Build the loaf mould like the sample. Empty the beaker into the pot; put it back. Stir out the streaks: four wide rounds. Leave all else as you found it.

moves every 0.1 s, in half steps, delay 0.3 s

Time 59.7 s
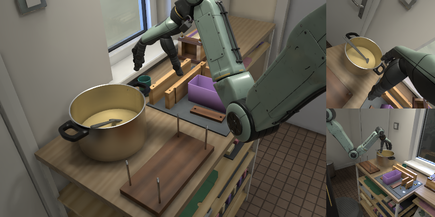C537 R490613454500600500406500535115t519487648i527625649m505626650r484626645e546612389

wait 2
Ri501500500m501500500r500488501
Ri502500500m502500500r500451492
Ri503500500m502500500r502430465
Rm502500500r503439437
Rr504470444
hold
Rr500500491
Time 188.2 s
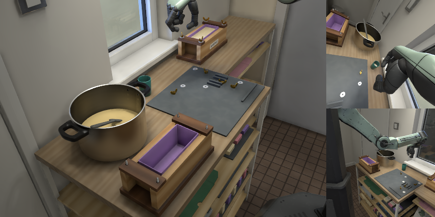C537 R513612525500600499409500458018t522531629i523582630m508553590r486548580e589559474

R500502500
R500510500e500510500
R500520500e500522500
R500528500e500532500
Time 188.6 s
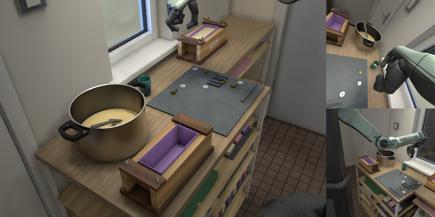C537 R513612525500600500409500458018t522531629i523582630m508553590r486548580e589559474

R500536500e500538500
R500548500e500542498
R500556500e502544498
R500548500e500544498
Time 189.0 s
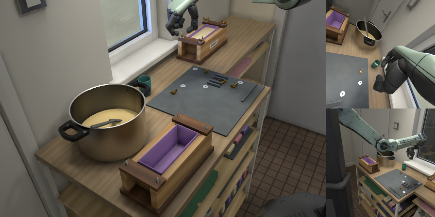C537 R513617525500600500409500458018t522531629i523582630m508553590r486548580e589564474

R500542498e500544498
R500540498e500542498
R500540500e500542500
R500544500e500542500
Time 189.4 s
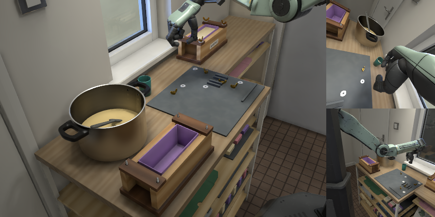C537 R513629525500600500409500458018t522531629i523582630m508553590r486548580e589573474

R500542500e502542500
R500540500e502542500
R502540500e500544500
R502542500e502544500
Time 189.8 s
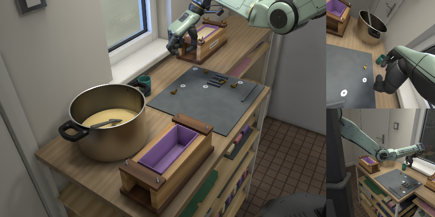C537 R512638525500600500409500458018t522531629i523582630m508553590r486548580e589582474

R500542500e500542500
R500540500e500542500
R500542498e500542498
R500540498e500542498
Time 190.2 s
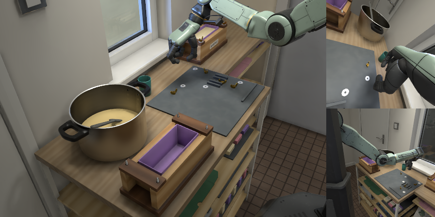C537 R513647525500600500409500458018t522531629i523582630m508553590r486548580e590592474

R500540500e500542500
R500540500e500542500
R500542500e500542500
R500538500e500542500
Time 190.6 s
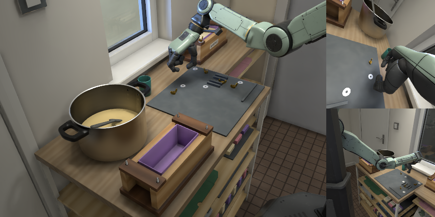C537 R513657525500600500409500458018t522531629i523582630m508553590r486548580e589601474

R500530500e500542500
R500518500e500530500
hold
hold
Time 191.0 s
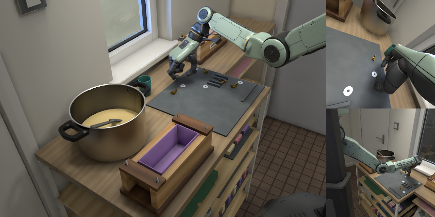C537 R513665525500600500409500458018t522531629i523582630m508553590r486548580e589611474

hold
hold
R498514498
R497524494
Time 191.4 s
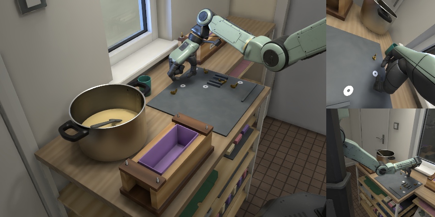C537 R513667525500600500409500458018t522531629i523582630m508553590r486548580e589614474

R497532494
R500536498
R500530500
R500520500
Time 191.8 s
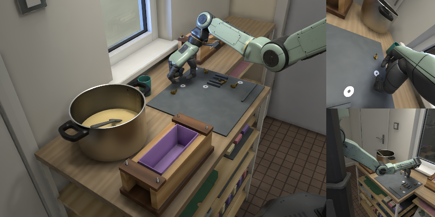C537 R512670524500600500409500458018t522531629i523582630m508553590r486548580e589614473

hold
hold
hold
Rt500503500i500497501
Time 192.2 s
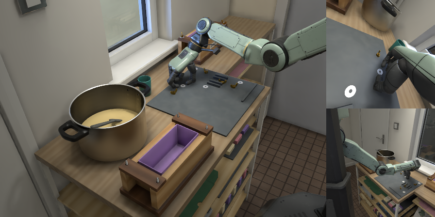C537 R512675524500600500409500458018t523531629i523582630m508553590r486548580e589614473

Rt500505500i500496501
hold
Ri500496501
Ri501495501
Rt500501500
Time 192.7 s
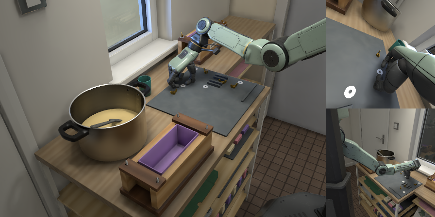C537 R512675524500600500409500458014t523534629i523580630m508553590r486548580e589614473

Rt500502500i501495500
Ri500495500
Rt500503500i500495500
Ri500495501
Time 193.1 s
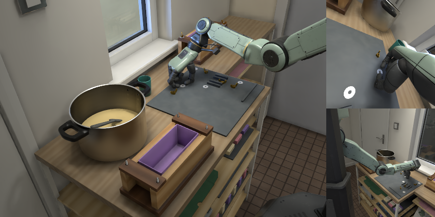C537 R511675524499600500409499458010t523536629i524577631m508553590r486548580e589614473

Rt499503500i500496501
Rt500498499i500500501
Rt500500499i500498499m500500499r500500499
Rt501502498i501497498m500499496r500500496
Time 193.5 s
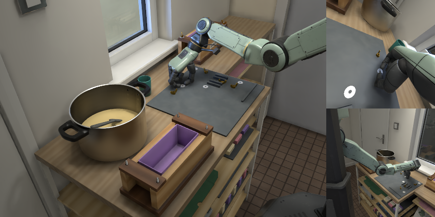C537 R512675524500600500409500458006t523538629i524573631m508553590r486548580e589614473

Rt500503499i501496499
Rm500500496r500500496
Rt500503499m500500496r500500497
Rm500500496r500500497
